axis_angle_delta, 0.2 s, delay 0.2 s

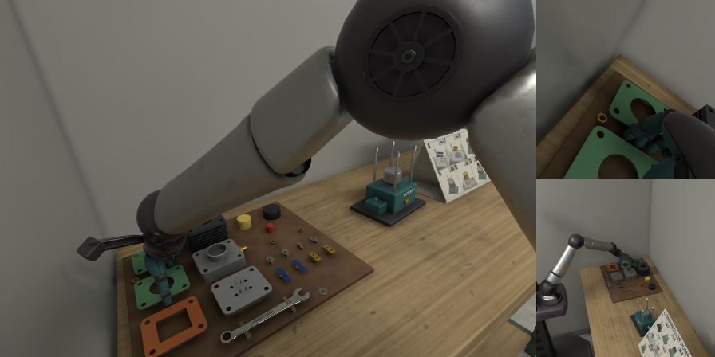R 656 303 27, 0 9 -100, 100 4 0, 91, tips 15 -6 124, 21 100 126, 4 100 125, -12 100 122, -27 96 106. Base. Camera 177 278 417, 82 -41 -40, -48 -87 -9

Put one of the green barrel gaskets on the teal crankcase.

position: 0.0 0.4 0.0; rotation: 0.98 0.18 0.01 0.8; gripper: 8.4; thumb: 0.0 0.6 0.0; index: 0.0 -0.4 0.0; middle: 0.0 -0.5 0.0; ring: 0.0 -0.5 0.0; little: 0.0 -0.1 0.0
base: 0.0 0.0 0.0
